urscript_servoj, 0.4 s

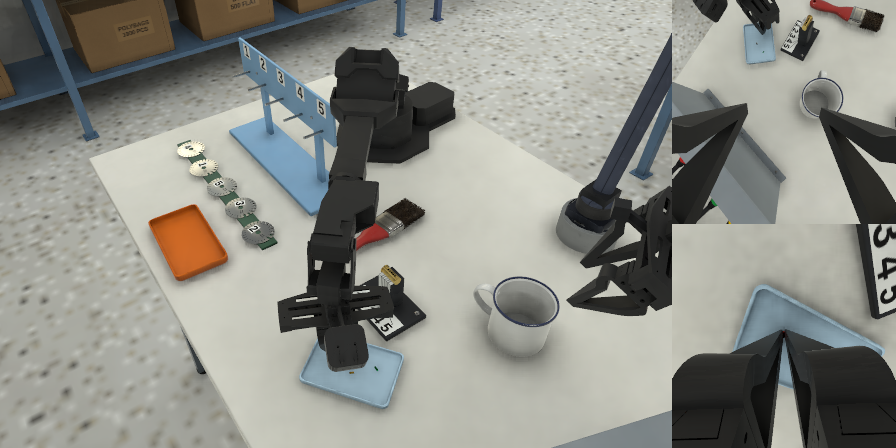R joints 42 54 42 0 81 -19, 495 -77 816, 4 3 -100, -88 48 -2, 2. L joints 49 -10 107 9 51 155, 313 142 1025, 25 -48 -84, -93 -37 -7, 66. Camera 753 295 1472, -43 -60 -67, -79 61 -4
servoj([0.7348, 0.9506, 0.7336, -0.0011, 1.4091, -0.3368]) # right
rq_move(247) # right
servoj([0.8503, -0.1671, 1.8634, 0.1648, 0.8950, 2.7121]) # left
rq_move(0) # left

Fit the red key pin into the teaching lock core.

servoj([0.7328, 0.9461, 0.7319, -0.0021, 1.4148, -0.2450]) # right
rq_move(255) # right
